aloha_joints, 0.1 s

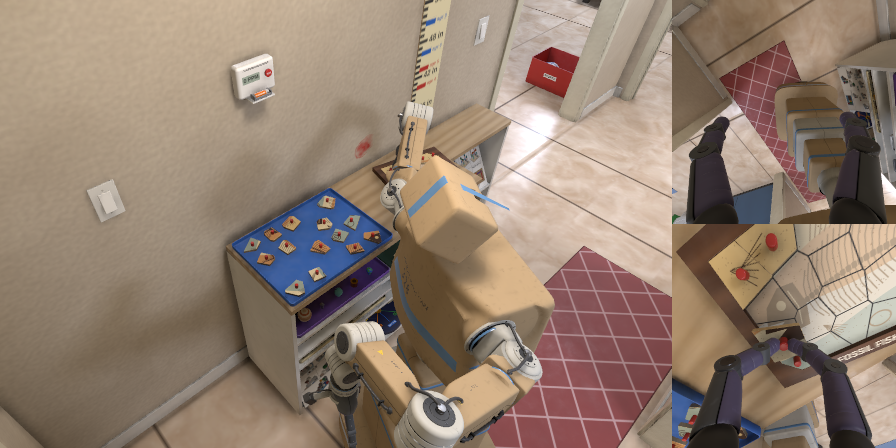R joints 53 130 -136 66 -13 47 -106, -196 -734 65, 0 0 -100, -93 37 0, 6, tips 0 -12 146, 0 11 147. L joints 118 25 -98 111 -83 22 -94, 370 163 181, 1 0 -100, 0 -100 0, 126, tips 0 75 146, 0 -74 147. Torso joints 416. Base. Camera 548 621 1286, -23 -67 -70, -95 31 1
[2.068, 0.438, -1.708, 1.942, -1.453, 0.383, -1.641, 1.00, 0.000, 0.075, 0.146, 0.000, -0.074, 0.147, 0.916, 2.265, -2.376, 1.156, -0.231, 0.822, -1.854, 0.05, 0.000, -0.012, 0.146, 0.000, 0.011, 0.147, 0.416, 0.000, 0.000, 0.000]

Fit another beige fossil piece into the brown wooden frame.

[2.068, 0.438, -1.708, 1.941, -1.453, 0.384, -1.640, 1.00, 0.000, 0.075, 0.146, 0.000, -0.074, 0.147, 0.952, 2.249, -2.402, 1.151, -0.229, 0.800, -1.852, 0.00, 0.000, -0.003, 0.141, 0.000, -0.005, 0.140, 0.416, 0.000, 0.000, 0.000]
